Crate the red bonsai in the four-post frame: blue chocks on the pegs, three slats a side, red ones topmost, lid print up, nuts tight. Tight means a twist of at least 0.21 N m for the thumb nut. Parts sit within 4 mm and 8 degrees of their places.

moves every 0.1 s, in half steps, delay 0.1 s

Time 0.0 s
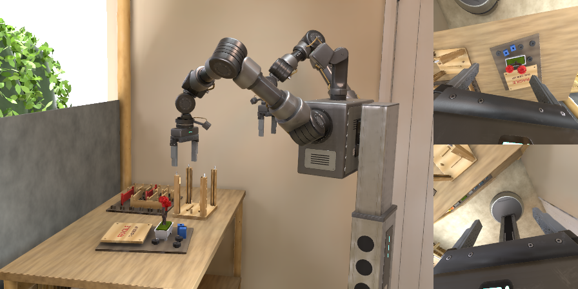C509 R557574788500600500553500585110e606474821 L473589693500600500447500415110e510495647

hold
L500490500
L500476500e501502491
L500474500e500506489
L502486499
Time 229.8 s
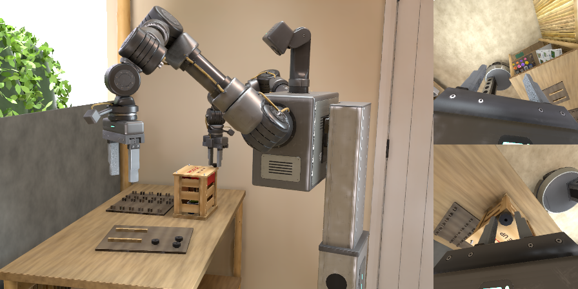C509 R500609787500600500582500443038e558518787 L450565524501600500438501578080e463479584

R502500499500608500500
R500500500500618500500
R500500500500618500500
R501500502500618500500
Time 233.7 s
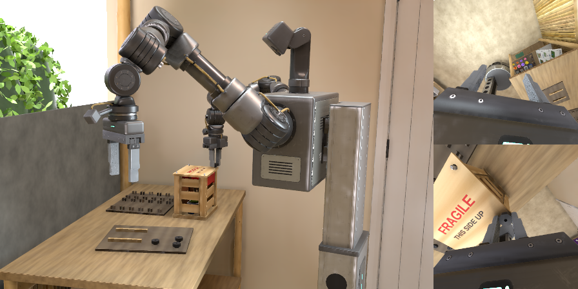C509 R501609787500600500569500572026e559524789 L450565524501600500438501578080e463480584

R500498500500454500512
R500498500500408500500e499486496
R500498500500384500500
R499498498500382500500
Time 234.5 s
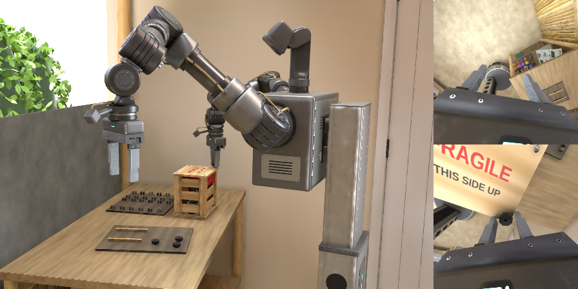C509 R501609787500600500446500584038e558519788 L450565524501600500438501578080e462479584

R502500499500382500500
R500500500500382500500e502498499
R500500500500382500500
R500500500500382500500
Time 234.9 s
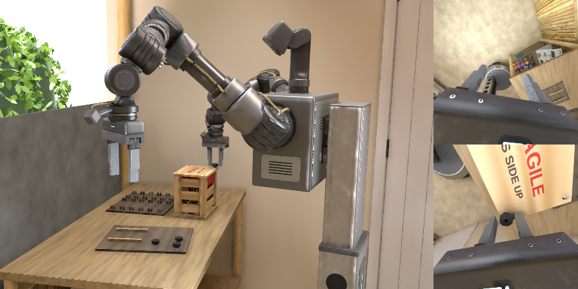C509 R501609787500600500402500517038e558518787 L450565524501600500438500578080e463480584

R500498500500380500500e503500501
R500498500500382500500
R500500500500382500500
R500500500500382500500e503502501
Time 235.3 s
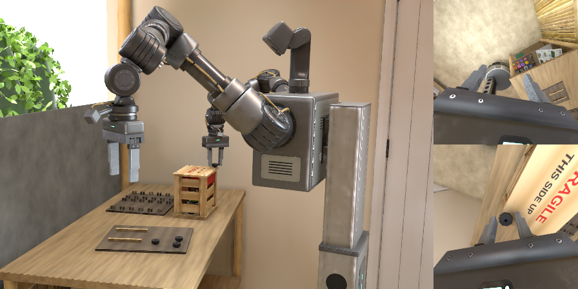C509 R501609787500600500421500439038e558517787 L450565524501600500438501578080e463480584

R500500500500382500500
R500500500500382500500
R500500500500382500500e503500501
R500498500500382500500
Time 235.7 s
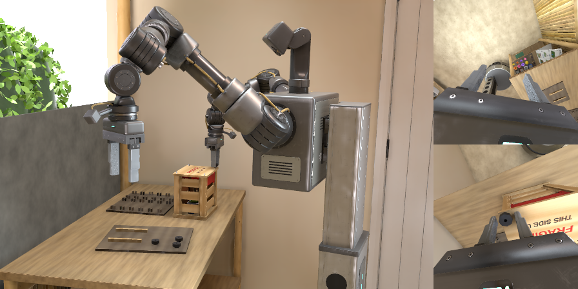C509 R501609787500600500491500400038e558517787 L450565524501600500438501578080e463480584

R500500500500380500500e503504503
R500500500500380500500
R500500500500382500500
R500500500500396500462e500500500
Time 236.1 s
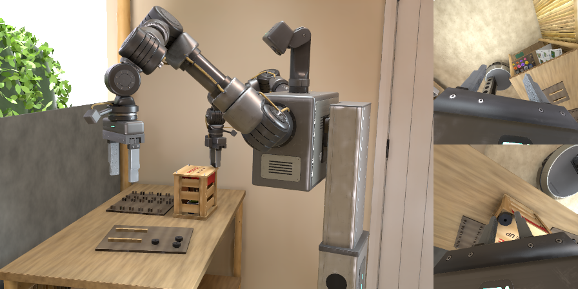C509 R501609787500600500568500427038e558517787 L450565524501600500438501578080e462479584

R500500500500474500500
R502500499500558500500
R502500499500608500500
R502500499498618501500
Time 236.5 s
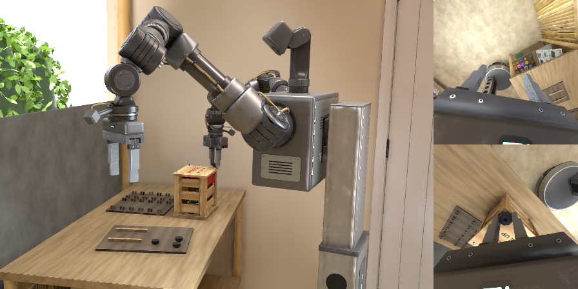C509 R500609787500600500554500416026e558519788 L450565524501600500438501578080e463479584

R502500499498618501500
R502500499500620500500
R502500499500620500500e501508502
R502500499500614500500e497500499
